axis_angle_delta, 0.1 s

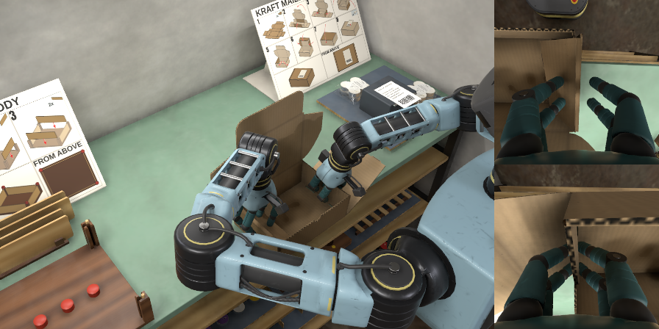R 473 -79 827, 28 1 -96, -2 100 0, 0, tips 18 -6 130, 19 7 130, -19 4 131, -19 -8 130. L 467 148 881, 0 0 -100, -3 100 0, 35, tips 19 26 131, 19 -26 132, -19 -25 132, -19 24 131. Base. Camera -136 660 1808, 57 -46 -69, -63 -78 0

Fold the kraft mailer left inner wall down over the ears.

right position: 0.1 0.0 -0.2; rotation: -0.36 0.90 -0.25 0.2; thumb: 0.0 2.6 -1.7; index: 0.0 -3.7 -2.9; middle: 0.0 -3.9 -3.4; ring: 0.0 4.1 -3.6
left position: 0.1 -0.5 0.3; rotation: 0.89 0.44 0.14 0.2; gripper: 5.0; thumb: 0.0 0.5 0.0; index: 0.0 -0.9 -0.1; middle: 0.0 -1.1 -0.1; ring: 0.0 0.6 0.0
base: 0.0 0.0 0.0
